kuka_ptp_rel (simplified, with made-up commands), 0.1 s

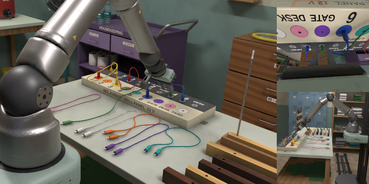R joints -14 46 -6 97 -1 -4 7, 727 105 85, 66 6 -75, -10 100 0, 25. Torso joints 510. Camera -323 -643 573, 70 60 -37, 67 -74 6

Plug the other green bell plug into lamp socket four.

PTP_REL {A1 -1.80, A2 -2.59, A3 -1.33, A4 0.87, A5 0.72, A6 5.33, A7 0.71}
